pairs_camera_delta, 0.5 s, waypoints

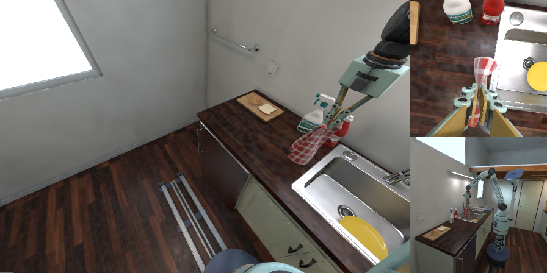R 526 -60 629, 0 67 75, 55 62 -56, 4. Base. Head 19 48. Camera 907, 0 -66 -75

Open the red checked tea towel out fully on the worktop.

position x=+0 y=+0 z=+0 grip=-4 | base forward=+0 left=+0 turn_left=+0.0
